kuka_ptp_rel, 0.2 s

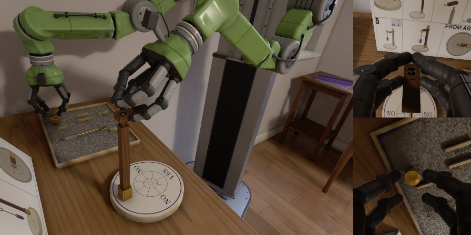R joints 20 25 17 47 36 -110 -126, 569 -376 64, 0 0 -100, -78 63 0, 26, tips 19 -21 147, 18 21 147, -18 21 147, -18 -21 147. L joints -19 -3 30 91 20 -80 116, 635 22 250, 74 -21 -64, -27 -96 0, 0, tips 18 5 146, 18 -8 146, -18 -18 147, -18 18 147. Torso joints 816. Camera 882 277 430, -74 -45 -49, -56 82 10

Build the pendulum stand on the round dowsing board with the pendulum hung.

R: GRIP(26.6)
L: PTP_REL {A1 0.08, A2 0.03, A3 -0.42, A4 -0.38, A5 -0.16, A6 0.77, A7 -1.07}
